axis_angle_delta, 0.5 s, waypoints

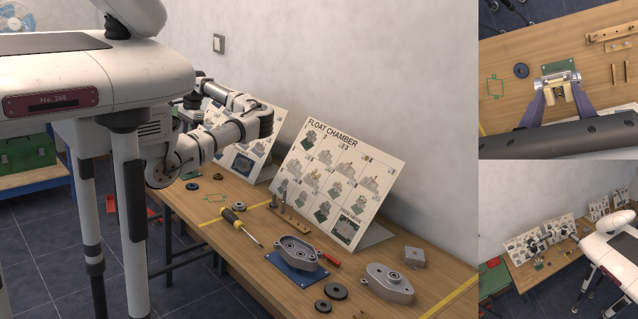R 569 403 141, -14 -1 -99, 1 100 -1, 44. Base. Camera -163 -848 753, 56 71 -43, 80 -60 6

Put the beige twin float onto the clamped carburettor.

position: 0.0 0.0 -0.5; gripper: 4.0
base: 0.0 0.0 0.0
